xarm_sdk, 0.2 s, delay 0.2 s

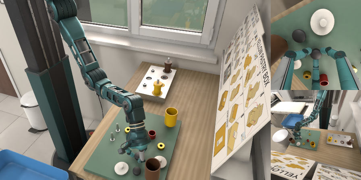R 565 -236 44, 0 0 -100, -68 73 0, 30, tips 0 -23 153, 20 11 154, -21 12 153. Base. Camera 793 -720 810, -35 71 -61, 90 44 -1
arm.set_servo_cartesian([564.9, -236.4, 44.0, -180.0, 0.1, -137.1])
arm.set_gripper_position(170)
arm.move_thumb(0.0, -22.5, 153.0)
arm.move_index(19.9, 11.5, 153.5)
arm.move_middle(-20.6, 11.9, 153.2)
base.move(0.0, 0.0, 0.0)

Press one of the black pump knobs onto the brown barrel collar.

arm.set_servo_cartesian([560.6, -229.7, 55.4, -180.0, 0.0, -137.1])
arm.set_gripper_position(69)
arm.move_thumb(0.0, -6.6, 145.3)
arm.move_index(-1.4, -0.7, 140.8)
arm.move_middle(-0.3, -0.3, 141.5)
